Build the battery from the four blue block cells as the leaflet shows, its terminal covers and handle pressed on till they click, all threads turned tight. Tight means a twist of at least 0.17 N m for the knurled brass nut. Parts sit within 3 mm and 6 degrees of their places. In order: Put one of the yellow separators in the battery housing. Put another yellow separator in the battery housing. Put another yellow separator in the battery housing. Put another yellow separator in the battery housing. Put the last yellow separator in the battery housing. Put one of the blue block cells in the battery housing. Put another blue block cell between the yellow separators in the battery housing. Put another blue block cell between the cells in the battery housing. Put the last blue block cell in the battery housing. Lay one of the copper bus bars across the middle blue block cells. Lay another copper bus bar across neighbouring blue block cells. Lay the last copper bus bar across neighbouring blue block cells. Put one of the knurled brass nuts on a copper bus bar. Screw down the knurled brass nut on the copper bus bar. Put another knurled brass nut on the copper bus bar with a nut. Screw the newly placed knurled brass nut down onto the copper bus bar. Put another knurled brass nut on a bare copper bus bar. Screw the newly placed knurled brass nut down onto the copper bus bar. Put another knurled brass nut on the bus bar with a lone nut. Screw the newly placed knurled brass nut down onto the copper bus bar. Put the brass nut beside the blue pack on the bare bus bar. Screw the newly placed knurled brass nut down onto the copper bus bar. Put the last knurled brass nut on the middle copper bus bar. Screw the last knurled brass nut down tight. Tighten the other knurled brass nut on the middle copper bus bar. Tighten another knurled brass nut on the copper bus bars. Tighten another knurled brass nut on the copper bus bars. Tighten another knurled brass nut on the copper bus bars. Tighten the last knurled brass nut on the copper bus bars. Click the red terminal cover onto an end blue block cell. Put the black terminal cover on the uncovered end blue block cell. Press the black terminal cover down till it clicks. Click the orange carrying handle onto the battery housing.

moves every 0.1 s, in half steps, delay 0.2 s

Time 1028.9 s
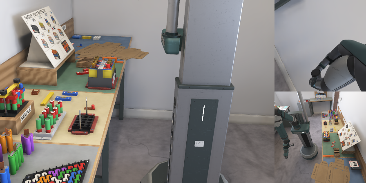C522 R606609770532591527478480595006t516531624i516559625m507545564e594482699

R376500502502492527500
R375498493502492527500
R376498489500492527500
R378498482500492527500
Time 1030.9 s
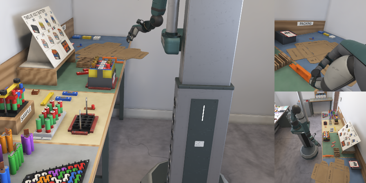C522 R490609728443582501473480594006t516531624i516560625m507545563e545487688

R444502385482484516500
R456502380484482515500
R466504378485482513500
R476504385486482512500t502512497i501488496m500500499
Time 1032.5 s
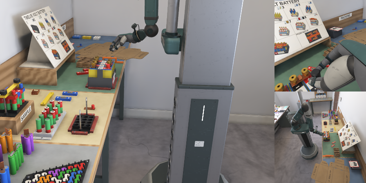C522 R471609673431563464451496587007t517531624i516560626m507545564e528492667

R496542499503498497500
R497538500503498497500
R500528500503498497500
R500516500
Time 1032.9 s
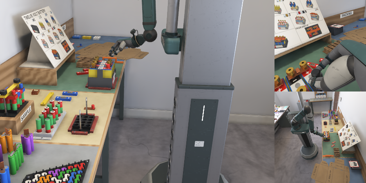C522 R470617673432564465450495586007t517531624i516560626m507545564e522498668

Rt499504499m500500501
hold
hold
hold
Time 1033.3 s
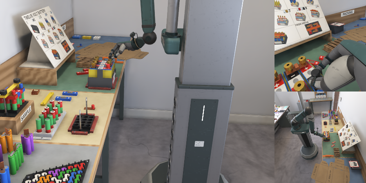C522 R470621673433566465449495586007t516531624i516560626m507545565e520502669

hold
R503498500
hold
hold
hold
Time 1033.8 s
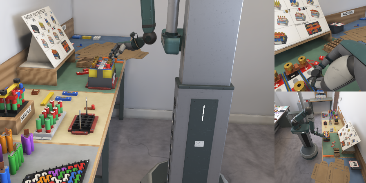C522 R470621673433566465449495586007t516530624i516560626m507545565e520502669

R500504500499500499500
R500508500497500497500
R500510500
R500510503
R500510503500500500500
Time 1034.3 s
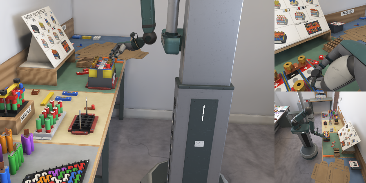C522 R470621673434566464449496586007t516530624i516560626m507545565e520502669

R500510500t500506498i500494498
R500508500t500508498i501493498m500500499
Rt500506498i501495498
Rt500507498i501493498
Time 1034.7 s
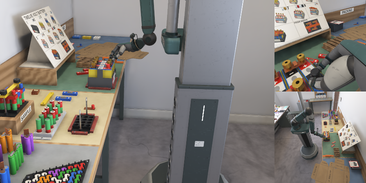C522 R470623673434566464450496586007t516530624i516559625m507545565e518504669

Rt500509498i501492498m500500499
Rt500511497i501490497
Rt500512497i502489496
R499500501i502488496m499500499
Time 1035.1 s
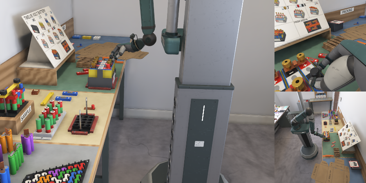C522 R470623673434566464450496586007t517530624i516559625m507545564e518504669

R497500503
Rt500513496
Rt500511497i501491497
R501500501500500500500t500506498i500495498
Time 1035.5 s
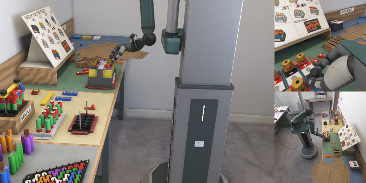C522 R470623673434566464450496586006t516530624i516559625m506545563e518504669

R501498501t500505499i500496499m500500501
hold
R500500500m500500502
R500502500i501494498
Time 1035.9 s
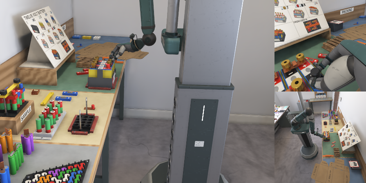C522 R470623674434566465450496586007t516530624i516560625m506545563e518504669

R500504500
R499504501
hold
R500502500
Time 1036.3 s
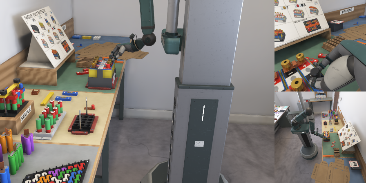C522 R470624674434566465450496586007t516530624i516560625m506545565e518504669

hold
R500500500
hold
hold
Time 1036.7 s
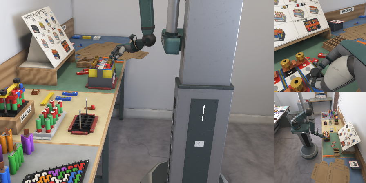C522 R469624674434566465450496586007t516530624i516560625m506545565e518505669

hold
R500502500
R500504500
R500504500
hold
Rt500507498i501494498
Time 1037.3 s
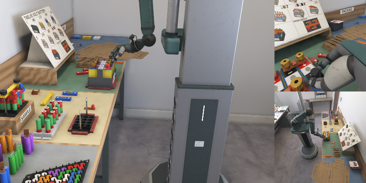C522 R469625674434566465450496586007t516530624i516560625m506545565e518505670

Rt500508498i501492498m500500499
Rt500509497i501491497
Rt500506498i501494498m500500499
Rt500502499i501497499
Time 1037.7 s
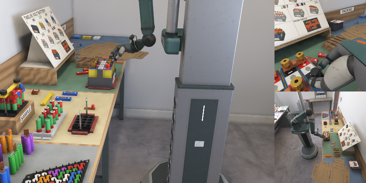C522 R469625674434566464450496586007t516531624i516560625m506545565e517505670

Rt500499500i500501500m500500501
Rt500497500i500503500
Rt500495500i500505500
Rt499493501i500508500m500500502
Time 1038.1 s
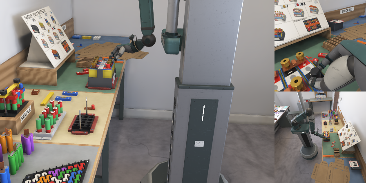C522 R469625674434566464450496586008t517530624i516561625m506545564e517505670

Rt498493501i499506500
Rm500498505
Rt499500500m500499504
Rt499500500
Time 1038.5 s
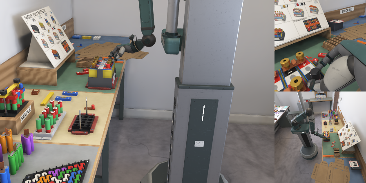C522 R469625674434566465450496586017t516524624i516568625m506545566e517505670

Rm500500502
Rt499500500m500500502
Rm500500502
Rm500500502
R500486500m500500502
R500468500m500500502
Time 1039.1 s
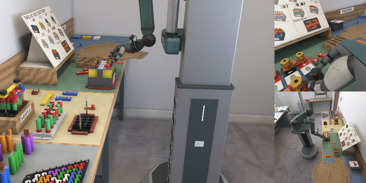C522 R469625674434566465450496586017t515524624i515569625m506543571e517505670

R500458500506496497500m500501502
R500460500513492495500
R499470499525484491500
R497480494536474487500
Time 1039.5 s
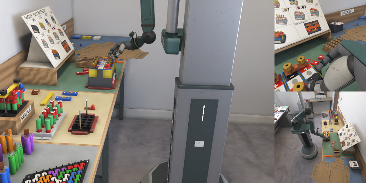C522 R469620674435567465449496586017t515524624i515569625m506543574e521500669

R496484493545468484500
R496484493546466483500
R496484493549464483500
R496486493548464484500
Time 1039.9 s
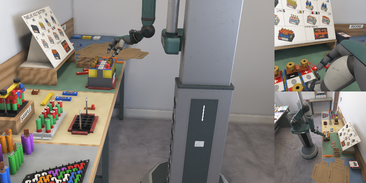C522 R469615673447580473435481573018t515524624i515569625m506544574e527493666

R496488493543466486500
R496490493538470486500
R497492494529476489500
R500494497521484492500
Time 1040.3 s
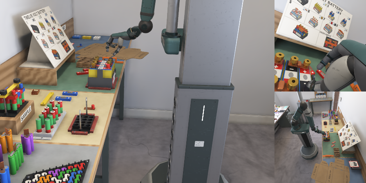C522 R469613673461592491416469546018t515524624i515569625m506544574e531488664

R500496497511492497500
hold
R501500499500500500500
hold
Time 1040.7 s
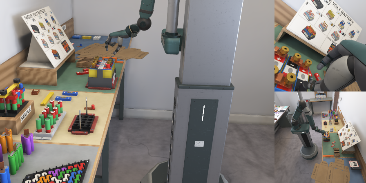C522 R469612673467594502410468529018t515524624i515569625m506544574e534486662

hold
R500500500t509505500i500504501m500500503
Rt536522494i500529499m499504523
Rt550541480i503554488m496541549
Rt541555464i509558477m496594534
Rt506560456i511542475m498599504
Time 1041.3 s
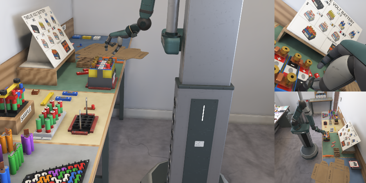C522 R469612672467594502410468529016t529530624i515578626m506543582e534486662

Rt489542468i508522482m503564481
Rt494517484i504507494m503521486
Rt497503498i499494507m501504496
Rt499488508i492466524m499470516
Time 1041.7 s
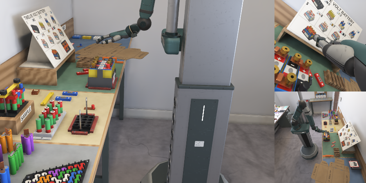C522 R469612672467594501410468529030t564597579i525639601m503645611e534486662

Rt489475513i490435527m500419509
Rt477462509i493427516m502405475
Rt466456496i498445503m503434450
Rt475469493i501472497m502475459
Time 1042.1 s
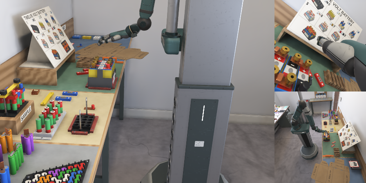C522 R469612672467594501410468529004t556590585i518607623m504610625e534486662

Rt486482494
Rt494493498
Rt497496498i501496499
R506510500t498498499i501496499
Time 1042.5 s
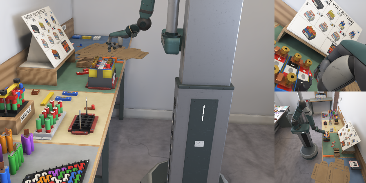C522 R469612672467594501410468529000t525548582i516553626m506544576e534486662

R513522498i500496499
R513522498
hold
hold
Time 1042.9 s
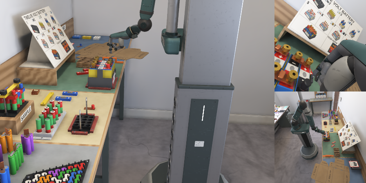C522 R470614672467594502410468529000t522544581i517549625m506544575e532487663

hold
R500504500
R500512500
R500516500
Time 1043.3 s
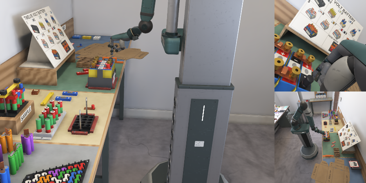C522 R471615672467594502410468529000t521544581i517548625m506544575e531488663

R500516500
R500514500
R500514500
R500514500
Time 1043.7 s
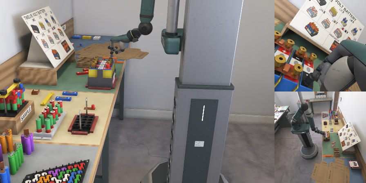C522 R471618672467594502410468529000t521544581i517548625m506544575e528491663

R500514500
hold
R500514500
hold
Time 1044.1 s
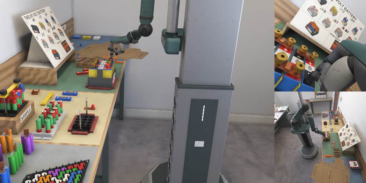C522 R471619672466594502410467529000t521544581i517548625m506544575e527492664

hold
R500520500
R500524500
R500528500
R500530500
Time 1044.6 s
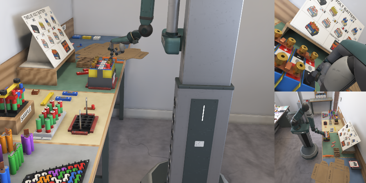C522 R471620672466594502410467529000t521544581i517548625m506544575e526493664

hold
hold
hold
R499516501
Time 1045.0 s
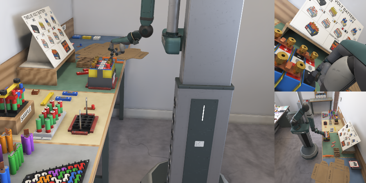C522 R471620672465594502411466529000t521544581i517548625m506544575e526493664

R499500501
R497484500
R500466500
R503458500
R503462500
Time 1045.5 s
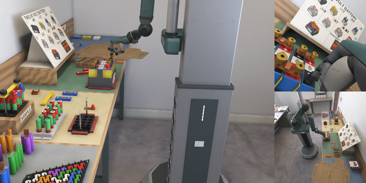C522 R470619672467594502410468529000t521544581i517548625m506544575e528491664

R500478500
hold
hold
R500500500
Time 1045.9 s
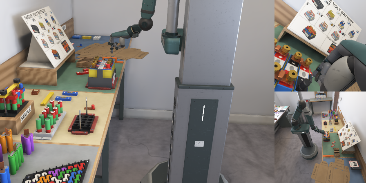C522 R471612672467594502410468529000t521544581i517548625m506544575e534485662

hold
Rt499500508i499509503m500500504
Rt498491529i499528505m499505522
Rt495467542i500542503m498522541
R500500500t495449533i504546498m499554543
Rt496455514i504533495m499552527
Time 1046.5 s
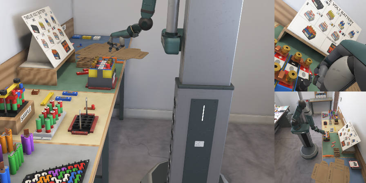C522 R471611672467594502410468529000t520541600i516565628m505545590e534485662

Rt499473500m500534509
Rt500489498i502508498m500518500
Rm500509499
hold
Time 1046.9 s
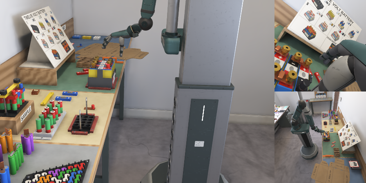C522 R471611672467594502410468529094t515491624i520601626m504599626e534485662

R497500506497502500500t500512501i500491501m500492499
R489500520493510502500t499516501i500485501m500488500
R479500540487518505500t499514501i500486501m500488500
R468500566482528508500t500512500i500489500m500488500
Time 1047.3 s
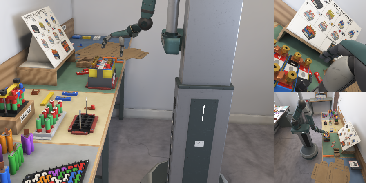C522 R470611673467594501410469531090t516495624i521599626m504601625e534485662

R462500585476534511500t500512500i500489500m500488500
R461500603471540514500t500512500i500490500m500488500
R463500616469544515500t500511500i500489500m500488500
R466500624470544518500t500509500i500493500m500488500
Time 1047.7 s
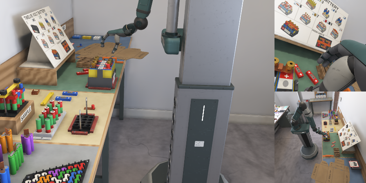C522 R463611687461592494421470553057t515511625i521583626m504585625e533488668

R472500630471544519500t500502500i500494500m500495500
R481502635472544521500t500502500i500496500m500496500
R487504638472544521500t500502499i500496499m500499499
R494510636474542522500t500501500i500499500m500499500
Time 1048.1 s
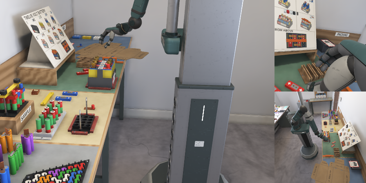C522 R455611712447584489446477581039t515520625i521573626m504574625e531493678

R499522633474540522500t500504499i500497499m500498500
R506544629477538522500t500500501i500501500m500500501
R511562617481534520500t500501500m500499500
R515572601484528518500t500499500
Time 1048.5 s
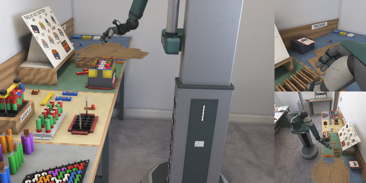C522 R452614739432573492476488596033t515523624i521570625m504572625e530502690

R516570583488524513500
R515556560492516512500
R511540541495512509500
R508520521
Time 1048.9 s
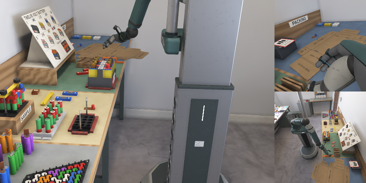C522 R454628758423564498495498600034t515522624i521572625m504571625e528518702

R505506510
R503500503
hold
B498500500
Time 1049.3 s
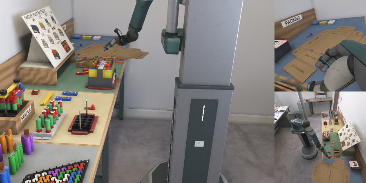C522 R455632762421562500499500600034t515522624i521572625m504571625e528524705

B488500500
B476500500
B470500500
B476500500
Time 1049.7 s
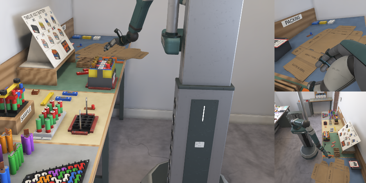C522 R455632760421562499499500600034t515522624i521572625m504571625e528524704

B489500497
B499500488
B502500478
B501500477
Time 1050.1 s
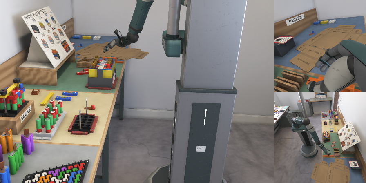C522 R455632751421562500500499600034t515522624i521572625m504571625e528524694

B500500487
hold
hold
hold
